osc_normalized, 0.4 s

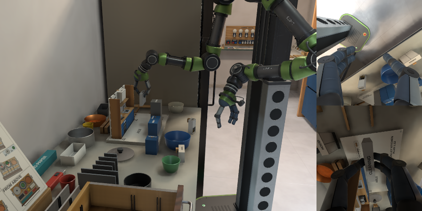R 537 -246 162, -4 0 -100, -96 29 4, 12, tips 0 -15 144, 12 14 147, -12 15 146. L 173 221 150, 0 0 -100, 87 49 0, 65, tips 0 42 145, 12 -40 146, -12 -41 147. Base. Camera 597 1382 640, -9 -94 -32, -100 10 0

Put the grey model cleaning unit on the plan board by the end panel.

[0.171, -0.003, -0.247, 0.001, 0.011, 0.003, 1.00, 0.000, 0.000, 0.000, 0.000, 0.000, 0.000, 0.000, 0.000, 0.000, 0.002, -0.001, 0.000, 0.000, 0.000, 0.000, -0.03, 0.000, 0.000, 0.000, 0.000, 0.000, 0.000, 0.000, 0.000, 0.000, 0.000, 0.000, 0.000]
